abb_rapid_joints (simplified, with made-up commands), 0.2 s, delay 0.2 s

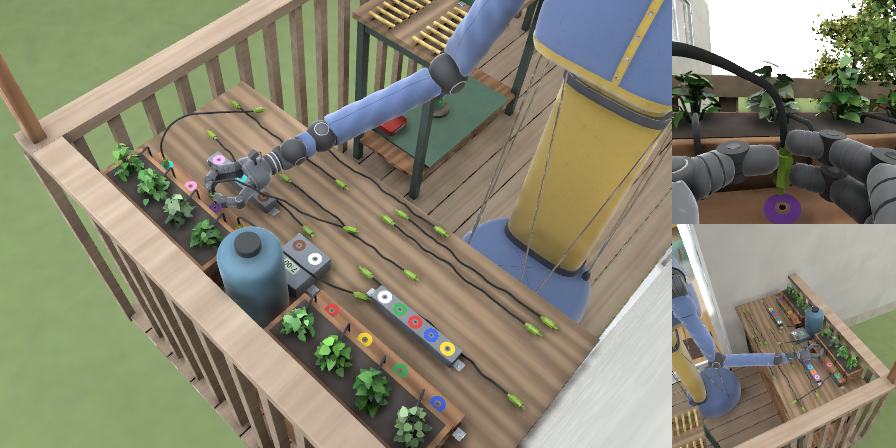R joints 5 16 14 78 -6 4 105, 910 -594 936, 99 -17 -1, -17 -99 -2, 5, tips 0 -15 157, 15 10 160, -15 15 159. Torso joints 942. Base. Camera 1377 342 2195, -41 -41 -81, -70 71 0
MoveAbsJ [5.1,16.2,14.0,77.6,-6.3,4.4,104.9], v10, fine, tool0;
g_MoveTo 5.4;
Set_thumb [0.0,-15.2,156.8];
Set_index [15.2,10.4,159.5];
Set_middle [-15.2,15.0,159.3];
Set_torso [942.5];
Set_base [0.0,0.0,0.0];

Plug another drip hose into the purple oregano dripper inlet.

MoveAbsJ [5.6,17.1,13.7,77.0,-7.5,3.8,105.1], v20, fine, tool0;
g_MoveTo 0.3;
Set_thumb [0.0,4.5,143.4];
Set_index [15.2,-8.3,148.3];
Set_middle [-15.2,-3.6,148.6];
Set_base [0.1,0.0,0.0];
